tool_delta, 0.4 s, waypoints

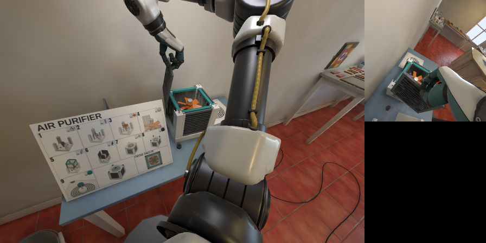R -29 238 552, -7 100 6, 95 5 31, 1, tips 17 42 122, 22 59 125, 3 57 122, -10 40 66, -22 39 60. Base. Head -64 42. Camera 610, 6 70 71, 100 -9 0

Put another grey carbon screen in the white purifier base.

R497508505486493482499t501515493i499492497m501494497r500500500l501500499 B500500500 E501500
